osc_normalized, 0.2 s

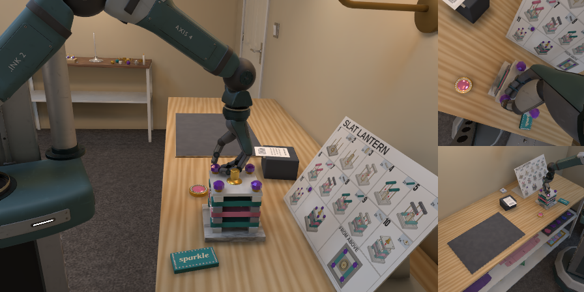R 75 521 159, -36 -48 -80, 48 63 -60, 14, tips 15 33 124, 21 61 125, 4 62 125. Base. Camera 766 121 545, -80 46 -39, 48 88 5

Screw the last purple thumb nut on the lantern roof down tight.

[-0.007, 0.007, 0.003, 0.000, 0.000, 0.268, 0.60, 0.000, -0.006, 0.000, 0.000, 0.007, 0.001, 0.000, 0.009, 0.000, 0.000, 0.000, 0.000]
